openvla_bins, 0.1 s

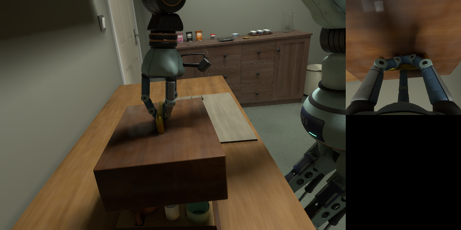R -24 -2 552, -2 95 32, -56 25 -79, 0, tips 0 -5 145, 5 4 145, -6 4 147. Base. Camera 437, -11 -90 -41

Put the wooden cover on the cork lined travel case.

128 130 128 128 128 128 47 128 128 128 128 128 128 128 128 128 128 128 128
